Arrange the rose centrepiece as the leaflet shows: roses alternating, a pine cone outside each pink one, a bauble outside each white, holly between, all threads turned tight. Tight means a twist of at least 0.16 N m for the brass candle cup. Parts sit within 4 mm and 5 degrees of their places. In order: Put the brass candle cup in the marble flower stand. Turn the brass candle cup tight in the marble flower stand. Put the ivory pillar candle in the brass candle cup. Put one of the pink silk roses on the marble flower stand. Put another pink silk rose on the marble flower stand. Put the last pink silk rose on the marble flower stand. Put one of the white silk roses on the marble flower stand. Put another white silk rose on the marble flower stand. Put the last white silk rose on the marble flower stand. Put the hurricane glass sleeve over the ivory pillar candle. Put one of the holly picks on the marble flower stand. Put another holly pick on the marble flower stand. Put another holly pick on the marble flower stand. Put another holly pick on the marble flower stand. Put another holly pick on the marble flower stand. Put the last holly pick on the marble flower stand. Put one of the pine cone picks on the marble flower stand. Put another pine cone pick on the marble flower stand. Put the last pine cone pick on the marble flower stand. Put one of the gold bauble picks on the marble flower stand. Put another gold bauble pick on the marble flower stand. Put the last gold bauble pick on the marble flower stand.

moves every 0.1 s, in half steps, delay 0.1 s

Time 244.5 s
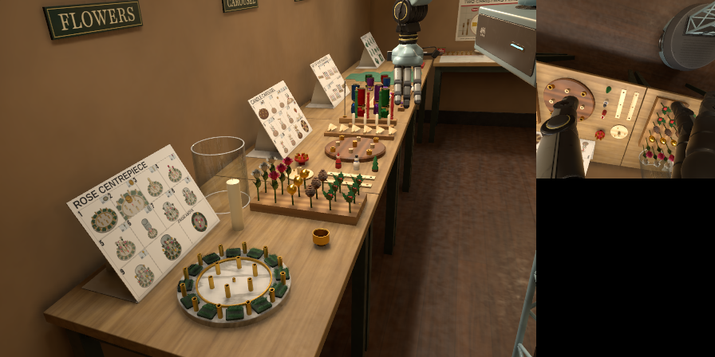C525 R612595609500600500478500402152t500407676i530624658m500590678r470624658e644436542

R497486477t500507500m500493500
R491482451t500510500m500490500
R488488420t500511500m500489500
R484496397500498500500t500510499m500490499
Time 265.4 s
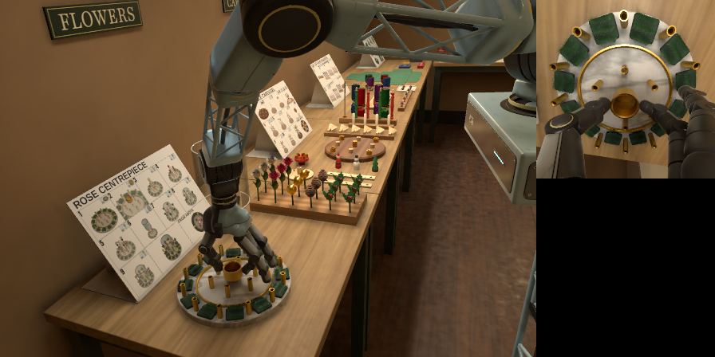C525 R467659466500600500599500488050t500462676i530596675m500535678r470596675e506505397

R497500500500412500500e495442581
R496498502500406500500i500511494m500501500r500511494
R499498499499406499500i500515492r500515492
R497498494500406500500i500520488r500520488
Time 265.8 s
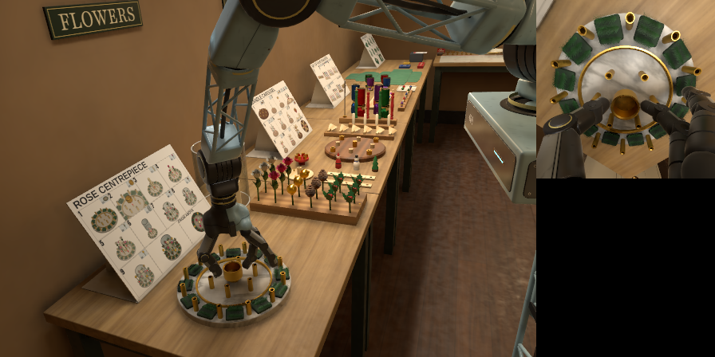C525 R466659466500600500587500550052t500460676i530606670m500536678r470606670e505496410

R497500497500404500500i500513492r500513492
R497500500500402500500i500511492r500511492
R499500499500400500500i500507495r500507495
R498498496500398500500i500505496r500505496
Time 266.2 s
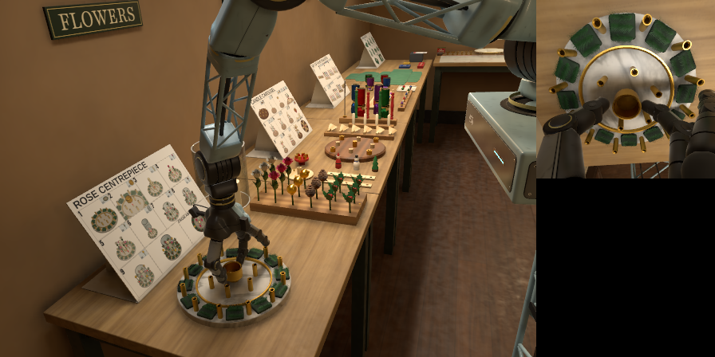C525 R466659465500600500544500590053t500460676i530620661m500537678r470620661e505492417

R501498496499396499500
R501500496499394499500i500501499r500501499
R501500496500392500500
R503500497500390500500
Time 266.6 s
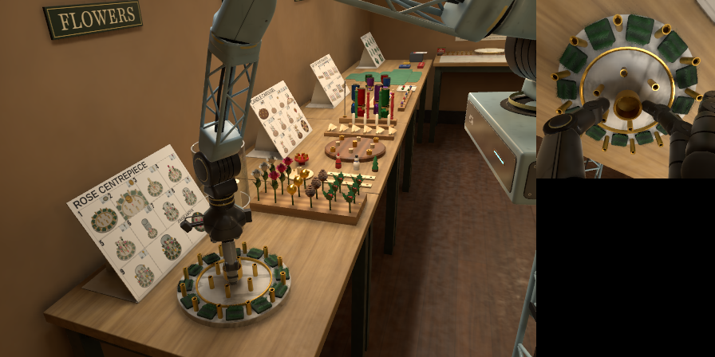C525 R466659465500600500462500593053t500461676i530623659m500537678r470624658e506486431

R504500498500388500500
R503500500499388499500i500502498
R503498500499388499500
R504500498499388499500e508492546
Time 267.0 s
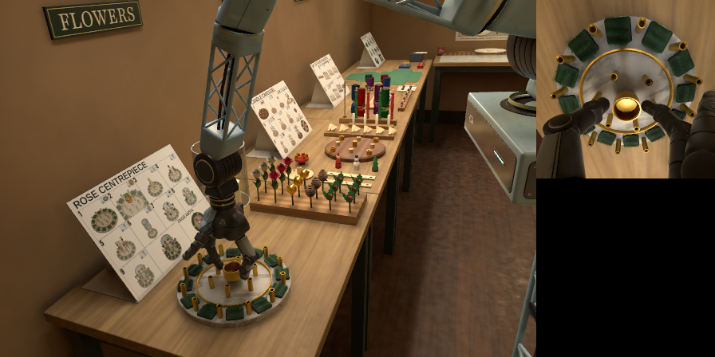C525 R466659464500600500408500538053t500461676i530623659m500537678r470624658e508484442

R504500498500388500500i500503497
R506500500500388500500r500501499
R504498501500388500500
R504500504500388500500
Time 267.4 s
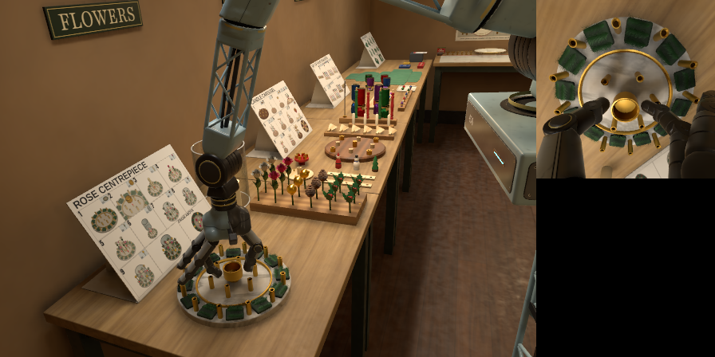C525 R467659464500600500408500460053t500461676i530622659m500537678r470624657e510482451

R502500504500388500500
R502500504500388500500
R502500504499388499500
R502500504499388499500
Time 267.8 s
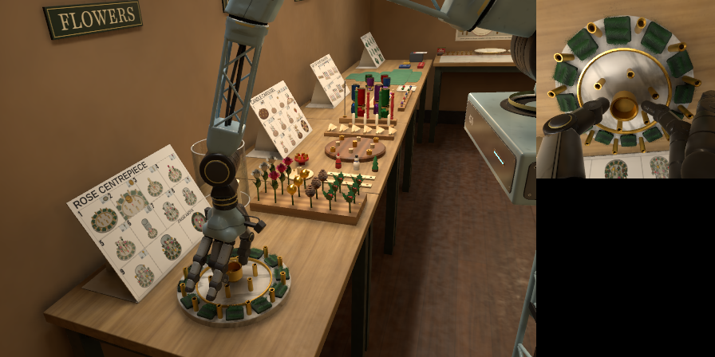C525 R468659465500600500455500411053t500461676i530622659m500537678r470625657e511482459

R499500504500388500500
R500500503500388500500
R499500501500388500500e514508549
R499500504500388500500
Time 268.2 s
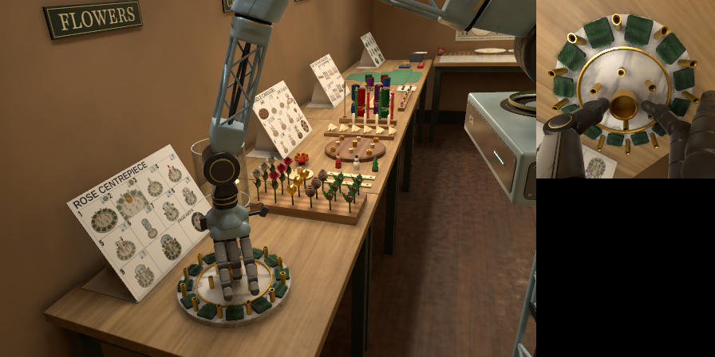C525 R467659465500600500542500409053t500460676i530622659m500537678r470625657e515484472

R497500503500388500500
R497500503500388500500
R496500502500396500500
R499500501499408499500
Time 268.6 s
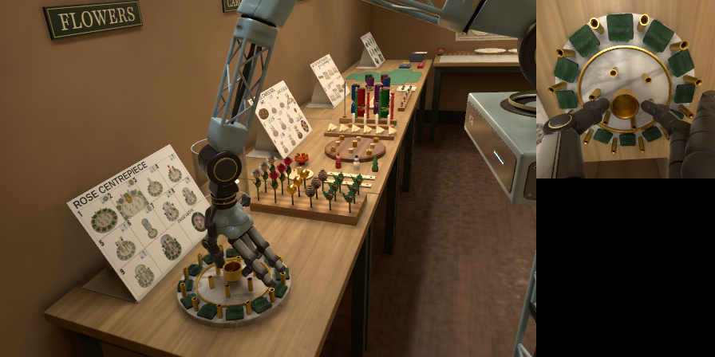C525 R467659466500600501590500457053t500460676i530622659m500537678r470625657e517486481

R499500499499436499500
R500500500499468501500
R499500499499490501500
R501500499500498500500
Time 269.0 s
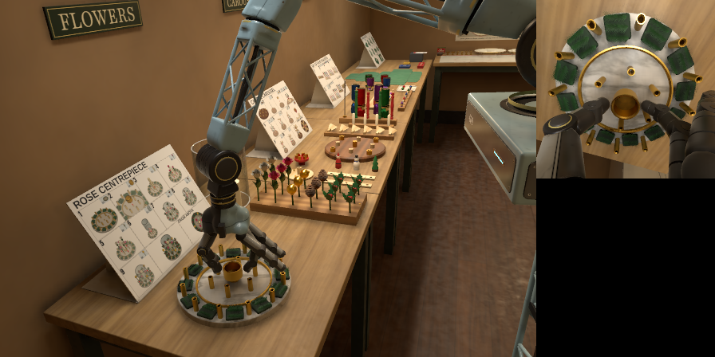C525 R467659466500600500600500495053t500460676i530622659m500537678r470625657e520489489

R500500500
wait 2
Rt500502500i500502498m500499500
R500502500t500505500m500496500
hold
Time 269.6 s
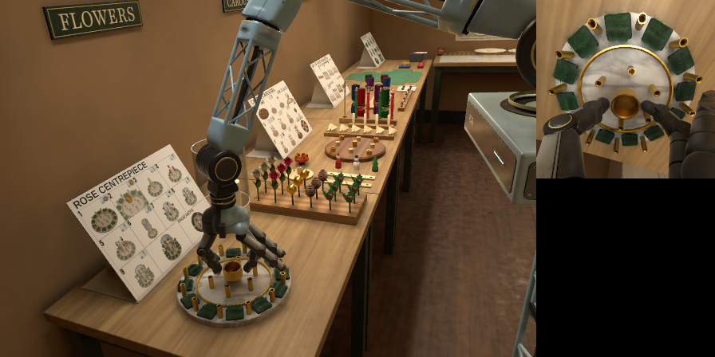C525 R467659466500600500600500495052t500461676i530622660m500537678r470625657e520489489

Rt500505500i500503497m500496500
Rt500501500m500496500
R501500501500504500500t500501500m500499500
R503500500500526500500t500504499i500502498m500495499r500497503
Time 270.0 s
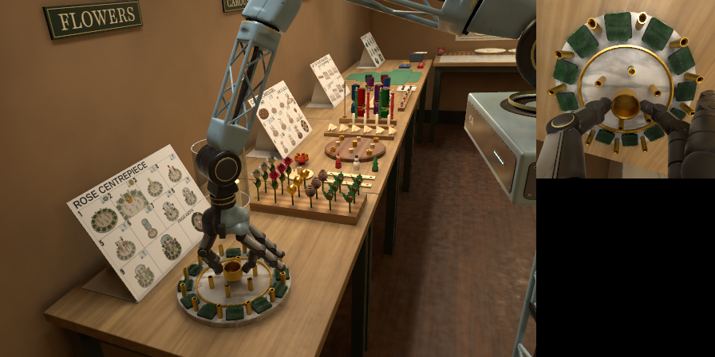C525 R467659466500600500600500494046t500464676i530621661m500533678r470625657e520490489

R503500500500554500500t500508498i500498501m500490498r500493506e488486466
R504500498500584500500t500509498i500494505m500489497
R504500498500602500500t500510498i500493505m500489498r500493506
R504500498500612500500i500495504r500492506
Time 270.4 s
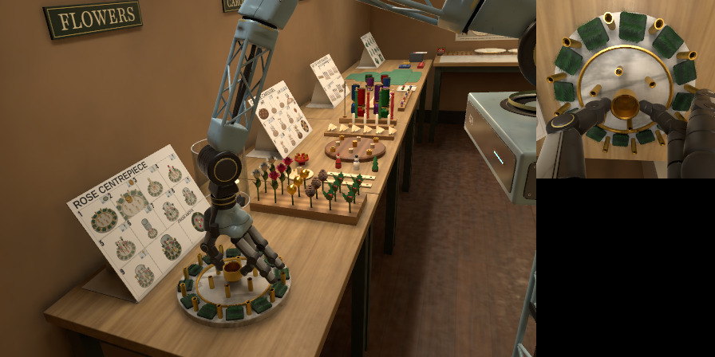C525 R467659466500600500584500445044t500464676i530614666m500531678r470618662e517486481

R506500497500614500500i500495503r500492506
R504500496500614500500i500494504r500492506
R504500496500614500500r500492505
R505500494501614499500i500494503
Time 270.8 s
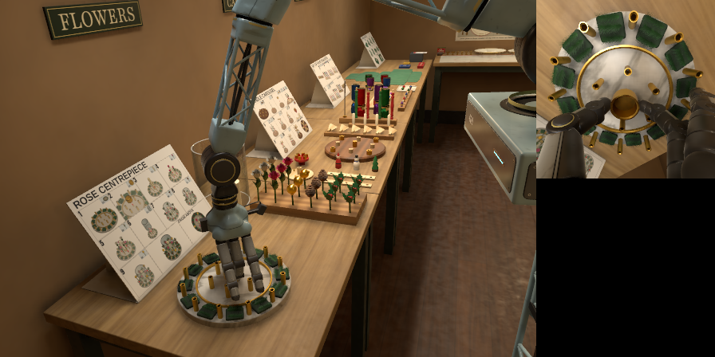C525 R467659466499600500529500404044t500464676i530608670m500531678r470611668e515484473

R505500494501614499500r500497502
R504500493500614500500i500496502r500496502
R503500494500614500500i500495503r500495502
R501500493499612499500i500494503r500497502
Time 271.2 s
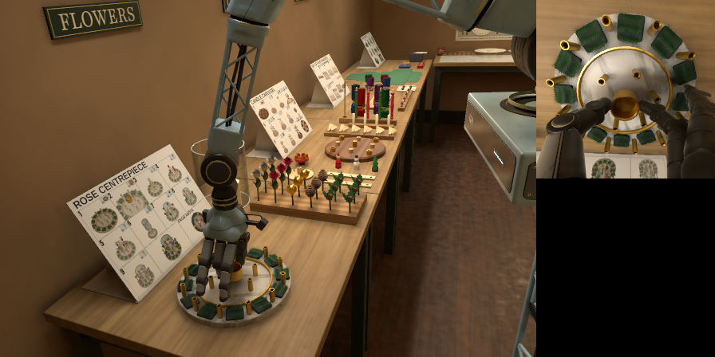C525 R467659465499600500443500418043t500465676i530602673m500531678r470603673e511483460

R500500494499612499500i500496502r500496502e488500445
R498500496500614500500i500498501m500490497r500496502
R497500497500614500500t500509498i500498501m500488497r500498501
R496500499500612500500r500498500
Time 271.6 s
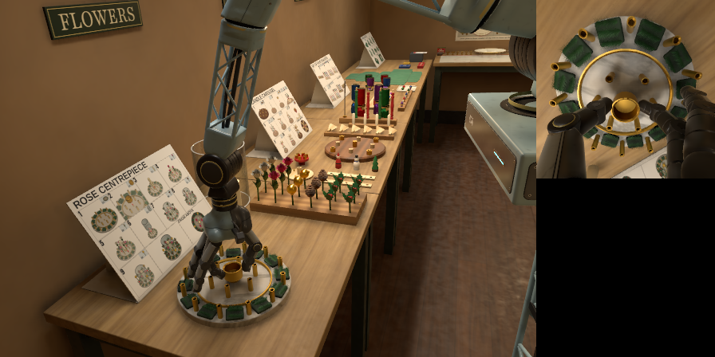C525 R467659464500600500401500484041t500467676i530598675m500531678r470599675e509483449

R497500500500612500500
R499500501501612499500
R499500501501614499500i500499500r500497501
R500500503500614500500
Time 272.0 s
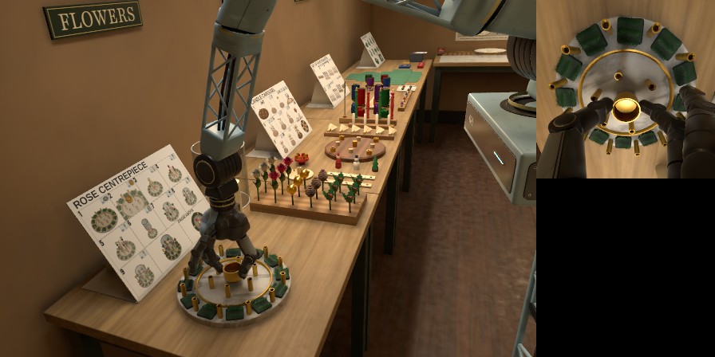C525 R466659464500600500419500559041t500468676i530596676m500532678r470597675e507485438

R502500504500614500500
R503500503500612500500
R504500501500612500500
R506500503500608500500
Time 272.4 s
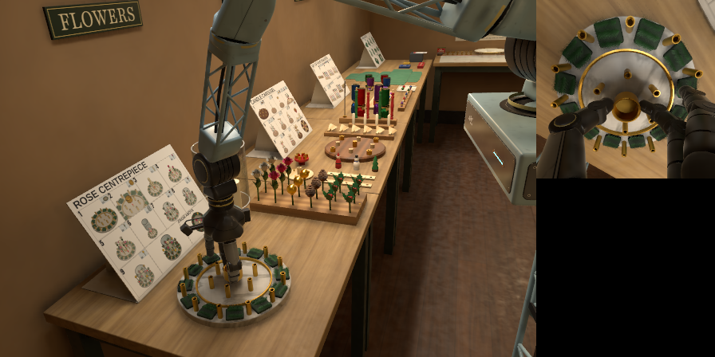C525 R465660465500600500476500597041t500468676i530595676m500533678r470595676e506487430

R507500501500604500500
R508500500499602499500e495526441
R508500500499600499500
R510502498499598499500
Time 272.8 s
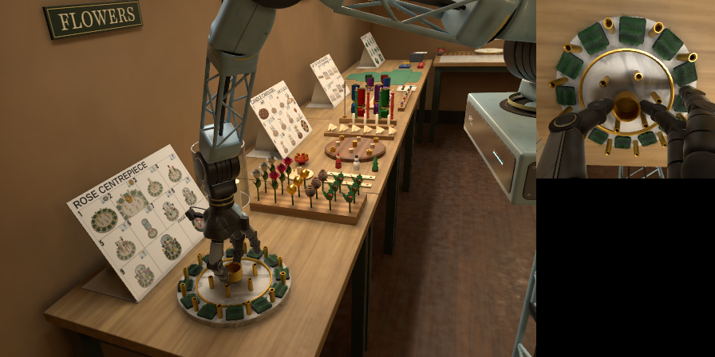C525 R465660466499600500555500583041t500468676i530595676m500533678r470595676e505493417

R508502497500598500500
R510500495499598499500
R510500493499596499500e500534445
R508502494499594499500e501534443
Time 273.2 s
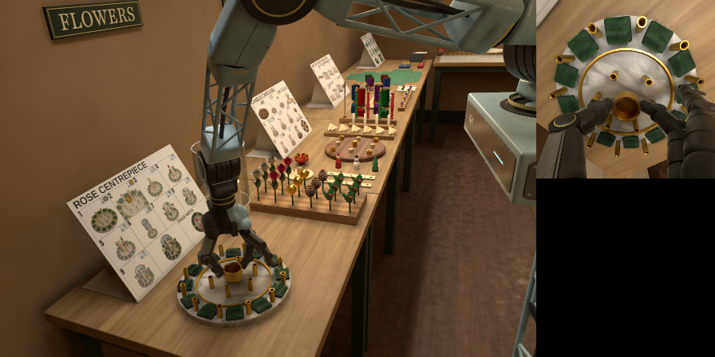C525 R466660467499600500593500537042t500468676i530595676m500532678r470595676e505496411

R508500491501588499500e503528450
R505502491500582500500e502518472
R505500491499556499500e502512480
R503500491499528499500
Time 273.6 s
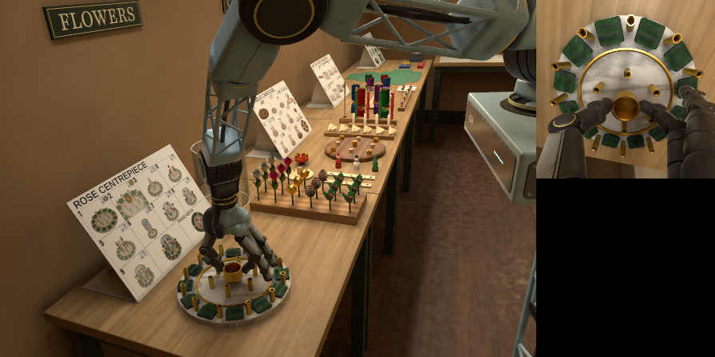C525 R467660467500600500597500474042t500467676i530595676m500532678r470595676e505503402

hold
hold
Rt500507498i500499500m500489497
Rt500503499m500495499
R501498490t500499500i500501500m500501500
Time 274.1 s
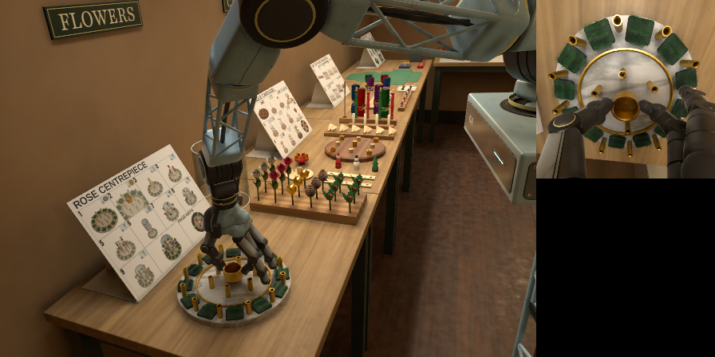C525 R467660467500600501595500470042t500466676i530594676m500532678r470595676e505503401

Ri500501500
Rm500501500
R503500497500494500500t500500499
R501500499500472500500t500499500m500502500
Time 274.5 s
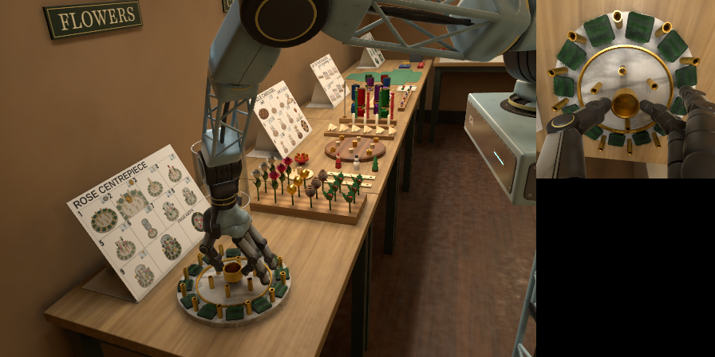C525 R467659466500600500596500471047t500464676i530596676m500534679r470595676e505503401

R500500500500446500500t500496500i500507497m500504500r500507497
R499500501499424499500i500517490r500516492e497466552
R499500501499412499500i500522486m500502500r500517491
R496500502500404500500t500499500i500519487r500516490
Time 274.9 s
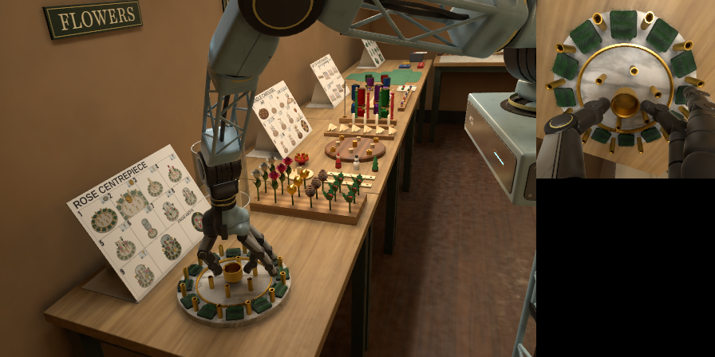C525 R466659466500600500598500518053t500461676i530609668m500537679r470608670e505497409

R497500497500402500500i500514490r500514490
R498500496500402500500i500508494r500512491
R499498499500400500500i500504496r500508493
R499500499500398500500i500502498
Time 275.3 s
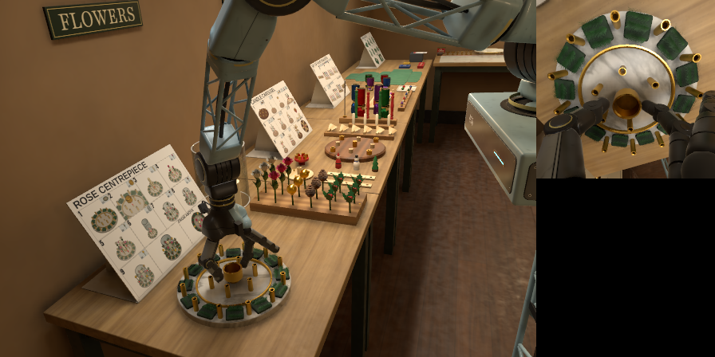C525 R466660466500600501564499577054t500461676i530624658m500537679r470622659e505492418

R498498496499396499500r500503497
R498500496499394499500r500505496
R500500497499390499500i500505496e504480554
R503500494499388501500r500504497
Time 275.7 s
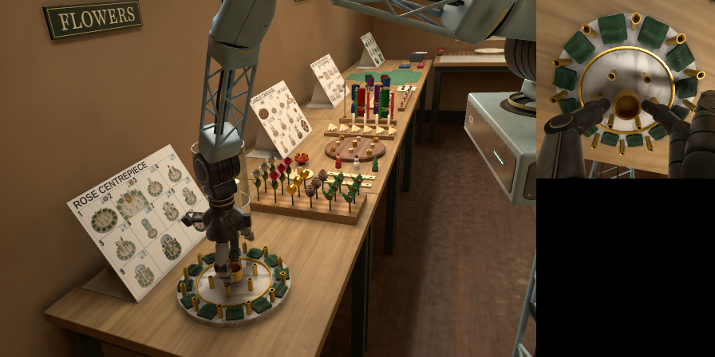C525 R466660465500600500494500600052t500462676i530622659m500537679r470624658e506488428

R501498496499386501500i500503497r500501499
R504500498500386500500
R504500498499388499500
R503500497499388499500
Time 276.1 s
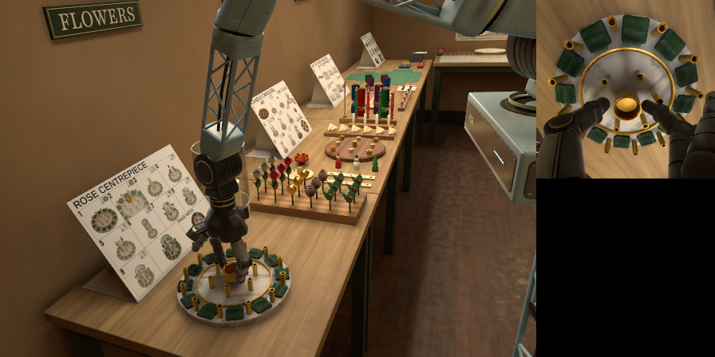C525 R466660464500600501431499572053t500461676i530625657m500537679r470624658e507485438

R504498501500388500500
R507500501500388500500
R506500500500388500500t500499500
R503500500500388500500e508498541
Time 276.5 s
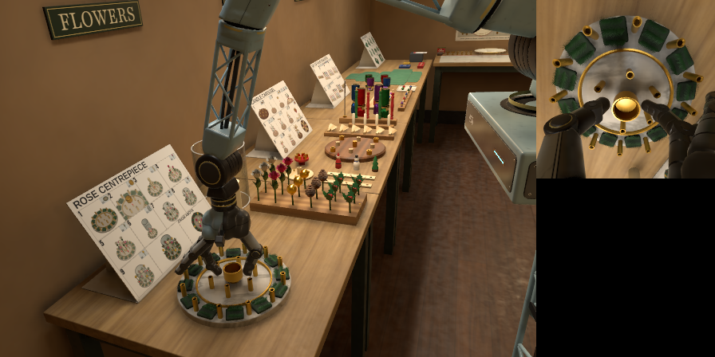C525 R467659464500600500400500501053t500461676i530625657m500537679r470623659e509483448

R503500503500388500500
R504500504500388500500
R503500503500388500500
R502500504500388500500
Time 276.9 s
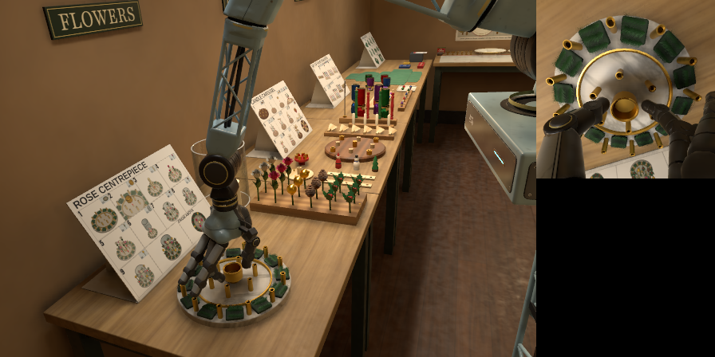C525 R467660465499600500437500423054t500461676i530625657m500537679r470623659e511483460

R500500503501388499500
R502500504500388500500
R500500503499388499500
R500500506499388499500
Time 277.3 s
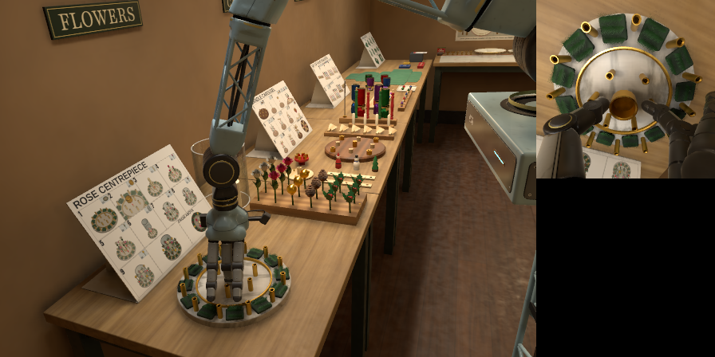C525 R468659465500600500511500401054t500460676i530625657m500537679r470623659e514484471

R497500503500388500500
R499500501500388500500
R499500501500388500500
R497500503500390500500e519518553
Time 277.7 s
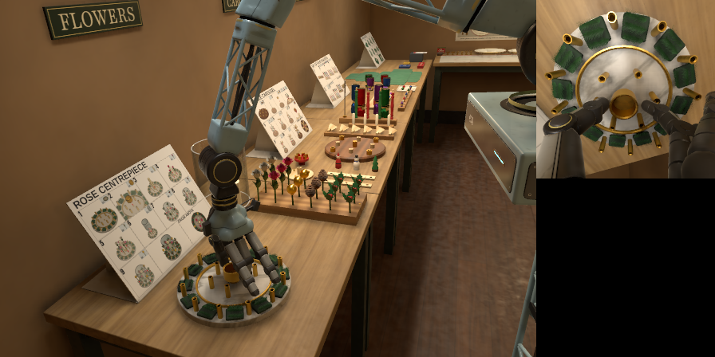C525 R467659466501600500572500431054t500460676i530625657m500537679r470623659e517486479

R497500503500400500500
R497500500500418500500
R497500500499448501500
R499500499499476501500
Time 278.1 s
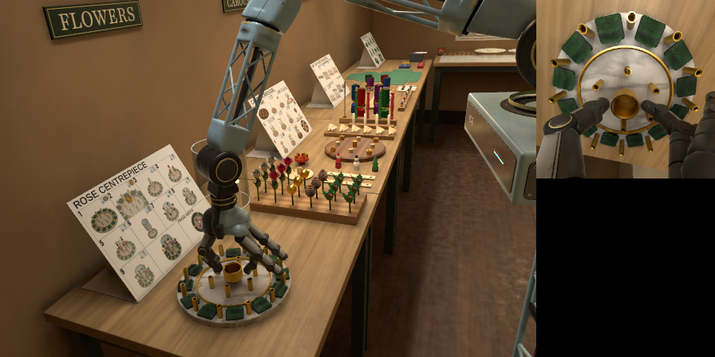C525 R467659466500600500600500493054t500460676i530625657m500537679r470623659e520490490

R500500500
hold
hold
R500502500t500502500m500497500
Rt500505500m500494500
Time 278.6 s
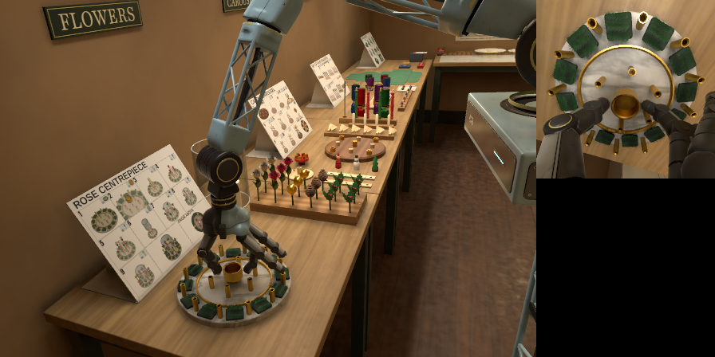C525 R467659466500600500600500495054t500460676i530625657m500537679r470623659e521491491

hold
Rt500505500m500494500
Rt500506500m500499500
R500500500500504500500t500503499i500499501m500495498
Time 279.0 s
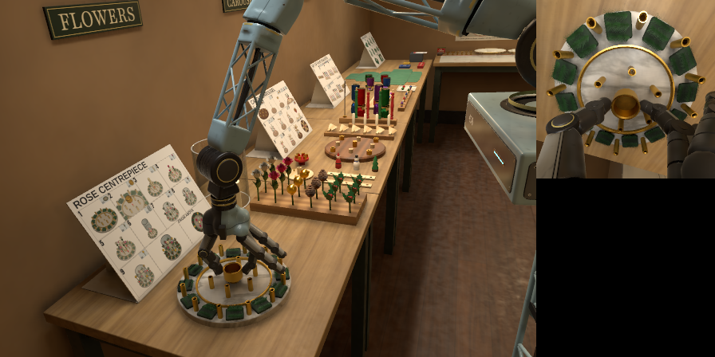C525 R467660466500600500600500495045t500464676i530625657m500533679r470623659e521491491

R503500500500526500500t500508498i500495505m500486496r500499501
R503500500500554500500t500513496i500493506m500476493r500495504
R504500498500582500500t500516495i500493506m500475492r500491507
R504500498500600500500t500517495i500492506m500475492r500491507
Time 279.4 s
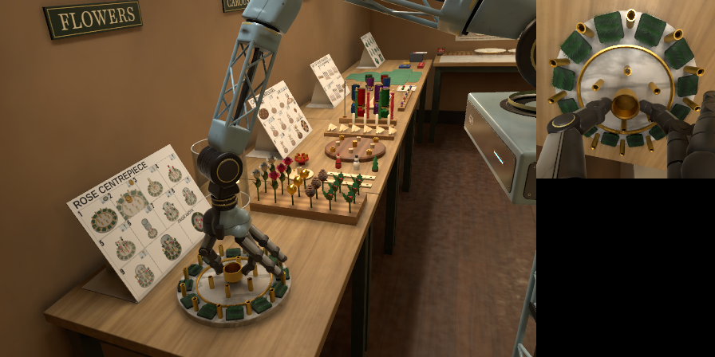C525 R467660466500600500596500471042t500466676i530620661m500531678r470620661e519489486

R504498498499608499500i500492506r500492506
R506498497499612499500i500492506m500476492r500492505
R506500497500614500500i500492505r500492505
R507500496501614499500i500492505r500492505
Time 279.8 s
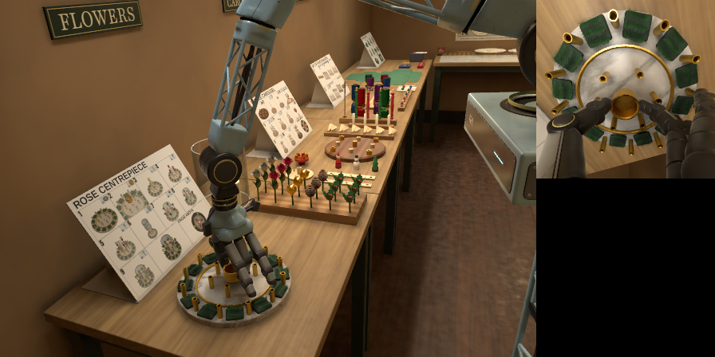C525 R467660466500600499549500413041t500466676i530611668m500530678r470609669e515486475

R505498494500614497500i500492505r500492505
R505500494499614499500i500492505r500493504
R505500494500612500500
R505498494500612500500
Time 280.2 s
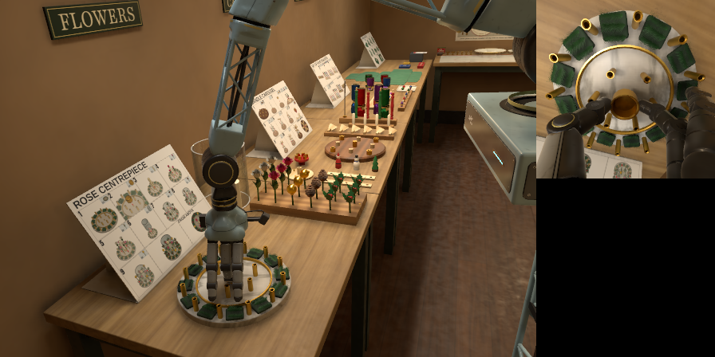C525 R467660465499600500471500404041t500465676i530602674m500530678r470601674e512484465

R504498493499614499500i500499500r500498501e486496442
R504498493499614499500e487498444
R503498491499614499500
R503498491500614500500i500498501r500498500
